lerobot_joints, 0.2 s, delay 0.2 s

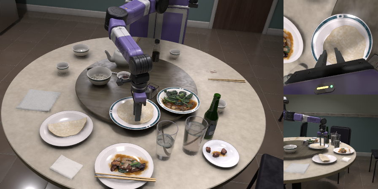R joints 32 91 -101 65 -85 81 107, 958 -18 36, 1 0 -100, -96 -28 -1, 31. Torso joints 312. Camera 1874 44 822, -81 -4 -59, -10 99 6
{"j1.pos": 31.6, "j2.pos": 91.0, "j3.pos": -100.6, "j4.pos": 65.2, "j5.pos": -84.9, "j6.pos": 80.5, "j7.pos": 106.6, "grip.pos": 28, "t1.pos": 311.6}

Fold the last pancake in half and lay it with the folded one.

{"j1.pos": 39.0, "j2.pos": 91.8, "j3.pos": -101.4, "j4.pos": 77.0, "j5.pos": -85.9, "j6.pos": 79.1, "j7.pos": 111.1, "grip.pos": 67, "t1.pos": 311.7}
